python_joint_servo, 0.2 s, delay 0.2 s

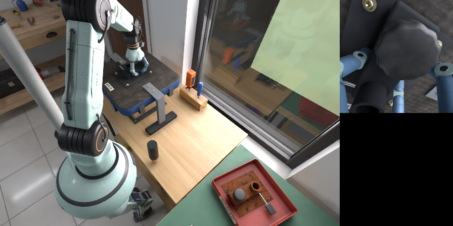R joints -40 28 97 -4 52 133, 396 327 265, 0 -1 -100, 0 -100 1, 50, tips 0 -50 147, 19 16 144, -19 16 144. Torso joints 316. Base. Camera 11 -409 916, 40 47 -79, 76 -65 0
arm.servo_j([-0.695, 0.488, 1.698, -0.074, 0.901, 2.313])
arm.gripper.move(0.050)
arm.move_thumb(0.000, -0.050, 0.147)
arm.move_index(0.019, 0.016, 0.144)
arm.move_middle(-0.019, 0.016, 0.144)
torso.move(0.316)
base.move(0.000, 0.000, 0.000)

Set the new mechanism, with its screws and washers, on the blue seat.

arm.servo_j([-0.693, 0.486, 1.703, -0.067, 0.893, 2.307])
arm.gripper.move(0.035)
arm.move_thumb(0.000, -0.012, 0.135)
arm.move_index(0.020, -0.007, 0.138)
arm.move_middle(-0.020, -0.007, 0.139)
